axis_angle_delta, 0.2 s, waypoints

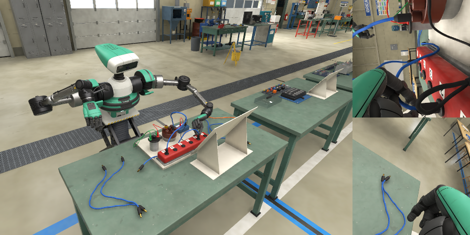R 465 -325 320, 1 1 -100, 99 -14 1, 16, tips 15 25 124, 16 68 125, 6 44 74, -10 40 66, -21 39 60. L 585 280 123, 71 -44 -56, 41 89 -19, 0, tips 12 -43 122, 21 -57 125, 7 -44 68, -10 -40 60, -21 -40 54. Base. Camera 1429 -643 917, -67 57 -48, 63 77 4

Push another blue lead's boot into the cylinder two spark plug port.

right position: 0.1 0.2 0.0; rotation: -0.79 0.61 0.03 0.1; gripper: 1.5; thumb: 0.0 0.0 0.0; index: 0.0 0.0 0.0; middle: 0.0 0.0 0.0; ring: 0.0 0.0 0.0; little: 0.0 0.0 0.0
left position: 0.1 0.2 -0.4; rotation: 0.20 0.25 0.95 0.5; thumb: 0.7 -2.8 -1.5; index: 0.1 3.1 -1.8; middle: 0.0 0.0 -0.2; ring: 0.0 0.0 -0.1; little: 0.0 -0.1 -0.2
base: 0.0 0.0 0.0
